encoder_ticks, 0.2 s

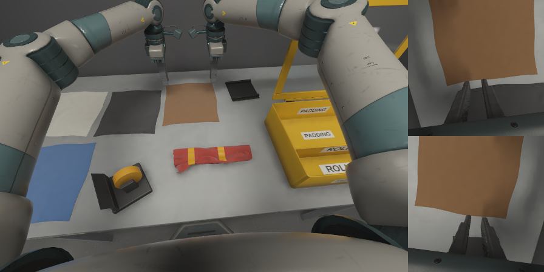R joints 99 15 -107 60 -75 82 -46, 761 -111 946, 0 0 -100, 100 -1 0, 22. L joints 91 15 -88 59 -90 92 -46, 763 105 946, 0 0 -100, -100 0 0, 25. Torso joints 671. Base. Head -6 54. Camera 130 -7 1386, 57 -6 -82, -10 -100 0
3178,2213,835,2730,1193,2984,1522,22,3084,2215,1046,2719,1020,3097,1527,25,671,0,0,2048,1984,2667

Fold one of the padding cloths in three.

3165,2211,832,2722,1187,2976,1517,25,3073,2213,1042,2711,1014,3086,1522,25,671,0,0,2048,1983,2667
